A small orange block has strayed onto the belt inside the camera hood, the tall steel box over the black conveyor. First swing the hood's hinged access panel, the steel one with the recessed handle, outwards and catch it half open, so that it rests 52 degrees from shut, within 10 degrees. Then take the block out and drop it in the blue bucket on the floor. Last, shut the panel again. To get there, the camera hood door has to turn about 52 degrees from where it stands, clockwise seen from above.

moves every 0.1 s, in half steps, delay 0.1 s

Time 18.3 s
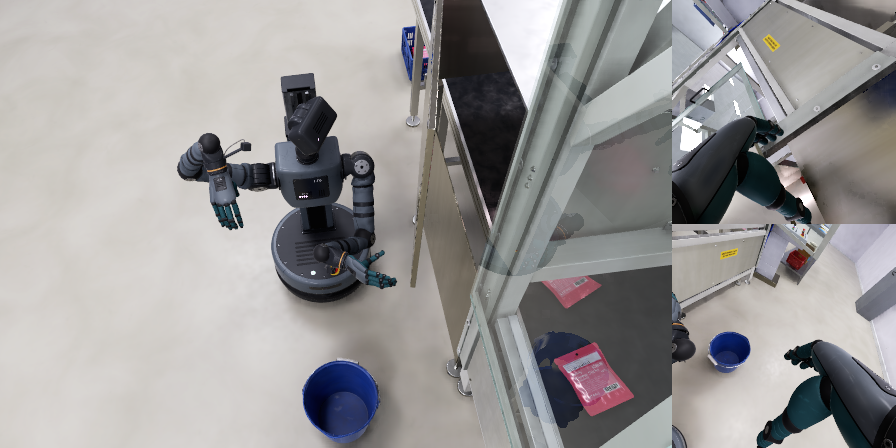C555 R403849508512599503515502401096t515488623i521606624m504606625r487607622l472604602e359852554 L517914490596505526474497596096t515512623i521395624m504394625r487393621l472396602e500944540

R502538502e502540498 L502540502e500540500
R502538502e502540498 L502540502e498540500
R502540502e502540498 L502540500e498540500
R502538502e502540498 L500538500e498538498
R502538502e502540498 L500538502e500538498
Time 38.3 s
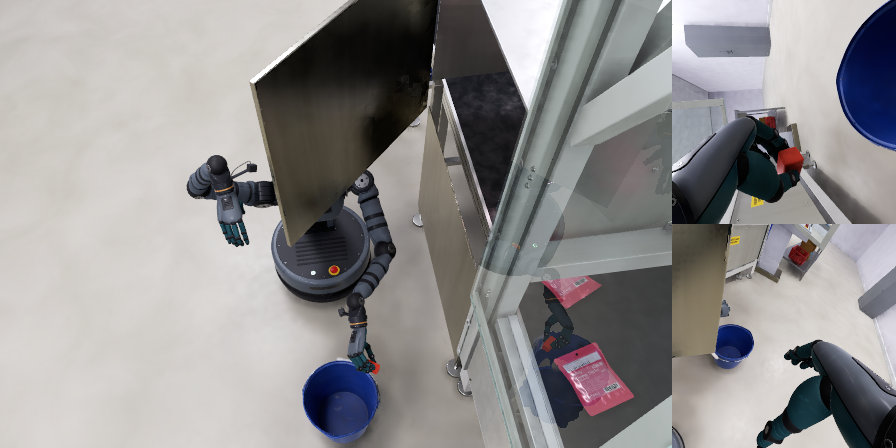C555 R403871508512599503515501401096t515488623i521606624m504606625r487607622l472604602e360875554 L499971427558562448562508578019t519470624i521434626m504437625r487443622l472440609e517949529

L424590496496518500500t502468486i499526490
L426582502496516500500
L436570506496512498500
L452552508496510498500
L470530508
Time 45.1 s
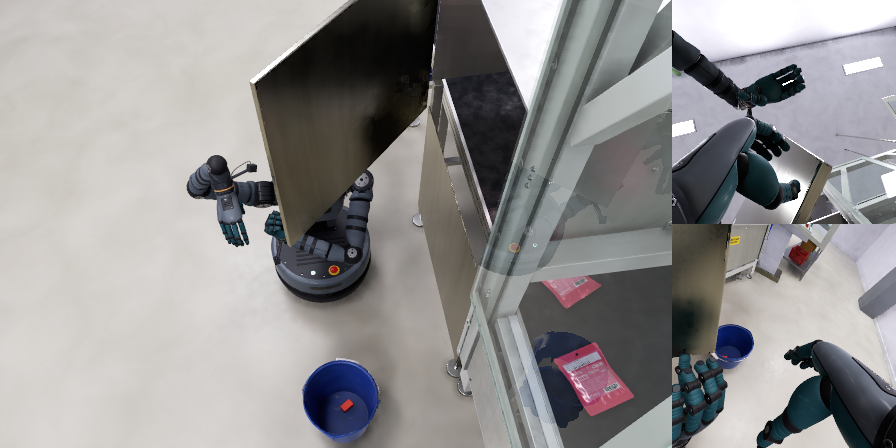C555 R403872508512599503515501401096t515488623i521606624m504606625r487607622l472604602e360875554 L435887514560432457576565504041t514480624i521425626m504424625r487424622l472422610e489947526

L546498474500494506500t501502501e536492494
L550498472500492506500
L558498470500492508500
L564496470500492508500
L568496468500490508500
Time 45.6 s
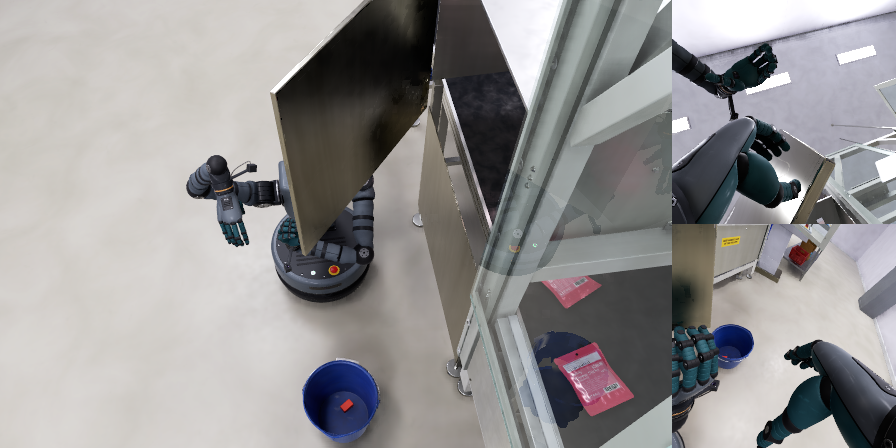C555 R403872508512599503515502401096t515488623i521606624m504606625r487607622l472604602e360875554 L449887506566436460572569508041t515481625i521425626m504424625r487424622l472422610e499946525

L572496466500490510500t500501500
L578496468500490510500e552494504
L582496468500490510500e556490506
L584496470500488510500e552494510
L584496472500488510500e550496514
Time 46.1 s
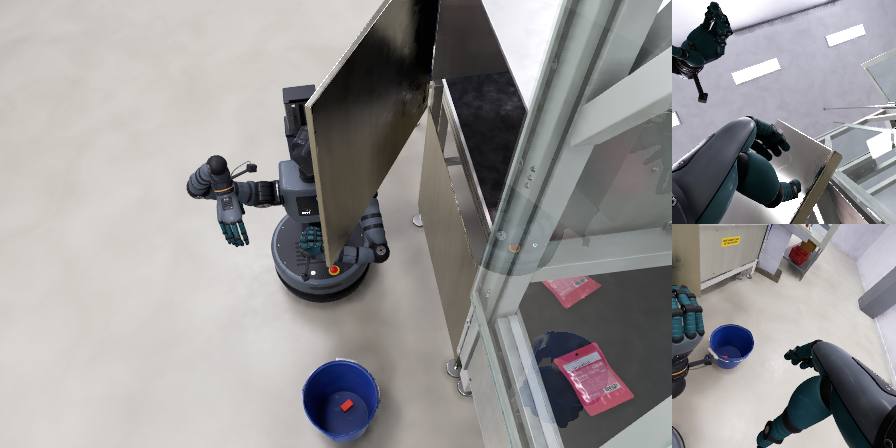C555 R403871508512599503515502401096t515488623i521606624m504606625r487607622l472604602e360875554 L472886496576443468564576516042t515481625i521425626m504424625r487424622l472422610e517945527

L584496474498488510500e548496516
L586496476498488510500e546494516
L586496478498488510500e546494518
L588496482498488510500e544494520
L588496484498488510500e544494522
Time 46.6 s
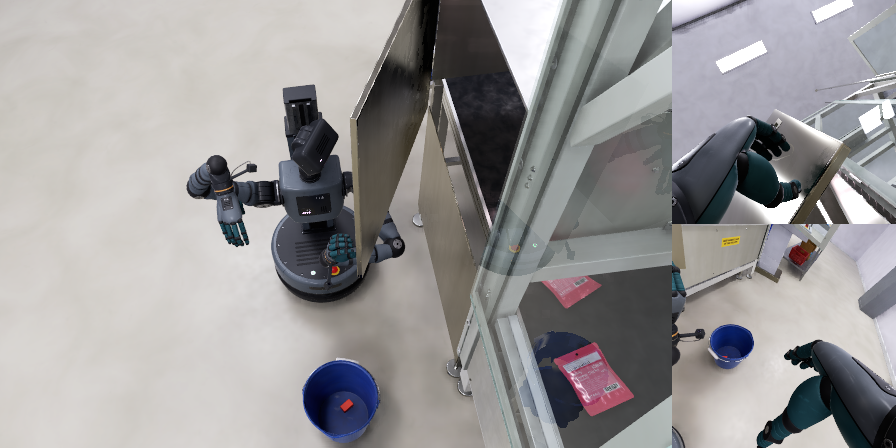C555 R403872508512599503515502401096t515488623i521606624m504606625r487607622l472604602e360875554 L494885490583449477555581521042t515482625i521425626m504424625r487424622l472422610e528944531

L588496486498488510500e536494520
L588496488496488510500e536492522
L588496490496488510500e534492522
L590496492496486510500e532492522
L590498496496486510500e530492522
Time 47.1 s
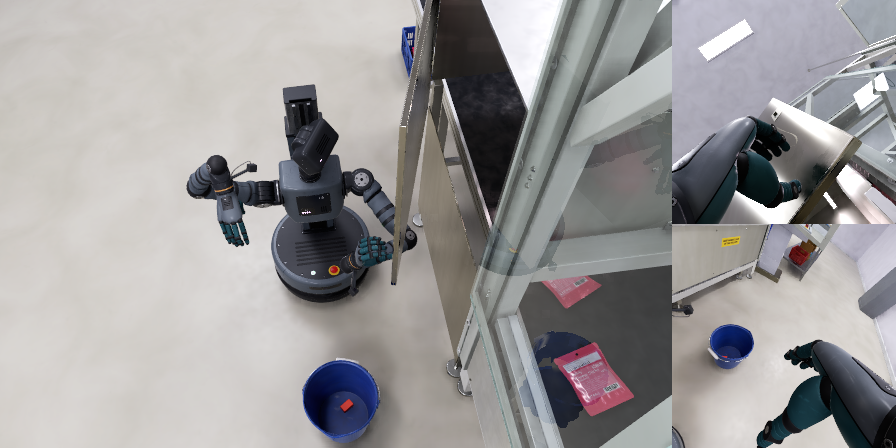C555 R403872508512599503515501401096t515488623i521606624m504606625r487607622l472604602e360875554 L521884486590458490544587524042t515481625i521425626m504424625r487424622l472422610e540941538

L588498500496488510500e528492522
L588496500496488510500e526494522
L584494502496488510500e524490520
L580496506496488508500
L574496508496488508500
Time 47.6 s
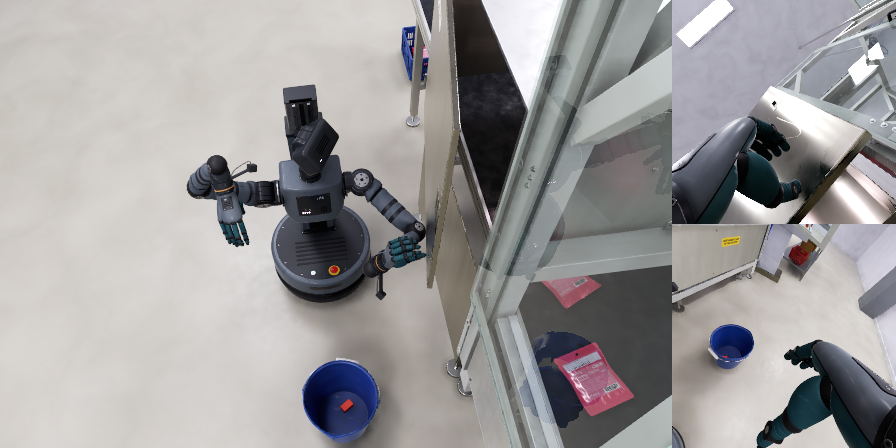C555 R403871508512599503515502401096t515488623i521606624m504606625r487607622l472604602e360876554 L544884486594465501533591526042t515482625i521425626m504424625r487424622l472422610e547939543

L568496506496490508500
L562496508496490506500
L558498510496490506500
L550498510496492506500
L544498510496492504500
